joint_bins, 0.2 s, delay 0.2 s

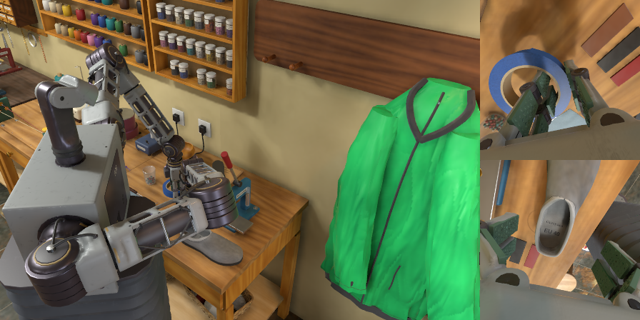R joints 94 -23 -114 82 -82 66 -41, 307 272 992, -1 -2 -100, -59 -80 2, 112. L joints 18 115 -72 128 -103 35 40, 233 527 929, 0 0 -100, 26 -97 0, 25. Torso joints 503. Camera 323 -795 2002, 11 81 -57, 99 -12 2

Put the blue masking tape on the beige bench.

121 130 132 127 120 134 128 255 126 121 126 123 122 127 132 0 129
